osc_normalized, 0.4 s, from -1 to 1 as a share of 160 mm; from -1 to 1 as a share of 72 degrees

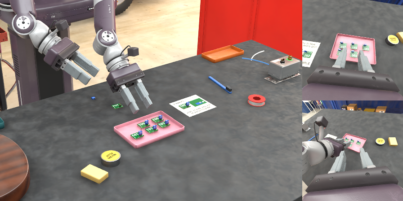R 584 -232 1013, 72 44 -53, 52 -86 -1, 44. L 679 -123 918, 78 0 -63, -6 -100 -7, 36. Camera 1608 -882 1585, -67 57 -48, 64 77 2

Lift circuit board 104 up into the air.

[0.000, 0.000, 0.000, 0.000, 0.000, 0.000, 0.07, -0.525, 0.014, -0.017, -0.008, 0.005, -0.055, 0.02]
